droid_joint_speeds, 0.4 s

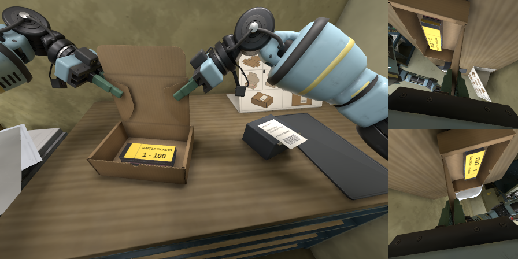R joints 129 23 -71 82 -69 65 -24, 587 32 186, 8 76 -65, -99 11 1, 7. L joints 135 42 -83 65 -41 88 -67, 608 202 186, -10 -76 -64, 99 -13 0, 9. Torso joints 284. Base. Head -1 40. Camera 236 -2 354, 77 -1 -64, -2 -100 0

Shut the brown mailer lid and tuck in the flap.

[0.00, 0.00, 0.00, 0.00, 0.00, 0.00, 0.00, 1.00, 0.03, -0.02, 0.01, -0.04, 0.00, 0.04, 0.02, 0.92, 0.000, 0.000, 0.000, 0.000, 0.00, 0.00]
